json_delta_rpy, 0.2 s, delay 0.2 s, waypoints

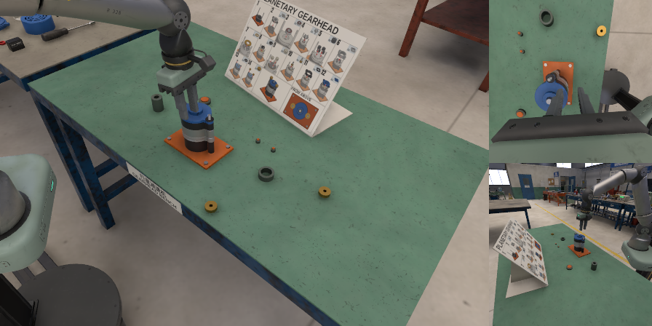R 524 83 984, 7 -7 -99, -73 -68 0, 28. Base. Camera 477 -624 1509, 18 68 -71, 97 -23 3

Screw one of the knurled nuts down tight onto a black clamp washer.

{"arm": {"position": {"x": 8.9, "y": -90.6, "z": -30.5}, "rotation": {"roll": 2.1, "pitch": 1.9, "yaw": 9.2}, "grip": 0.41}, "base": {"forward": -0.1, "left": 0.0, "turn_left": 0.0}}
